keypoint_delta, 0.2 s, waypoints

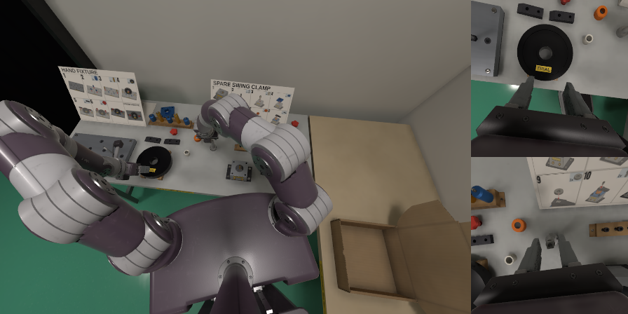R -125 765 510, 1 93 38, 100 -1 -2, 36. L -421 716 312, 6 92 38, 99 0 -15, 60. Base. Camera 881, 0 89 46, 100 0 0

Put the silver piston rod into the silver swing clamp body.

R500503500535500500464500501 L499500500502500499502500500
